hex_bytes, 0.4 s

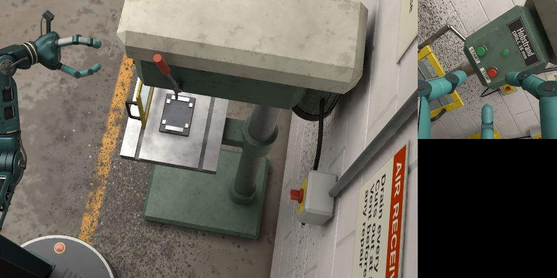R -262 1418 747, 99 11 4, 9 -50 -86, 61, tips 0 -42 153, 32 19 153, -32 19 153. Camera 2753, 3 94 34, 100 -3 0

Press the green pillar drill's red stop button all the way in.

7FE80C810800800800B478008678007B57D580084B7D5800
